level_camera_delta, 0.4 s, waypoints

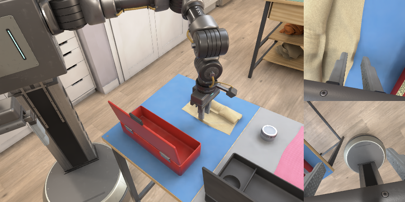R -342 367 275, 0 100 0, -91 0 -41, 110. L 130 593 555, 0 100 0, -70 0 -72, 26. Base. Camera 1444, -7 67 73, 99 11 0

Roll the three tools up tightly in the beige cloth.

R500500500 L501538502500500500500 B500500500
